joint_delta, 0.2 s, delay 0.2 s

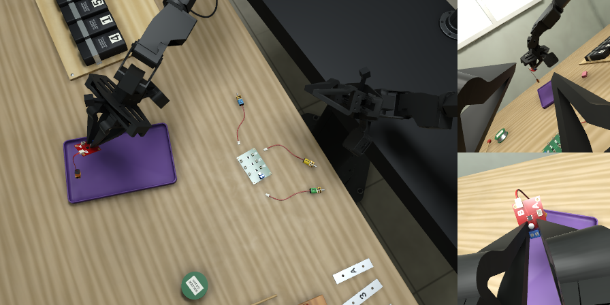R joints 32 52 45 -25 36 -142, 700 -130 938, 76 19 -62, 17 -98 -9, 9. L joints 79 29 120 -135 80 -73, 297 16 984, 82 -53 22, -20 -62 -76, 40. Camera 652 231 1661, -21 -27 -94, -85 53 4

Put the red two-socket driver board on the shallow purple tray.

R503501612497458519491
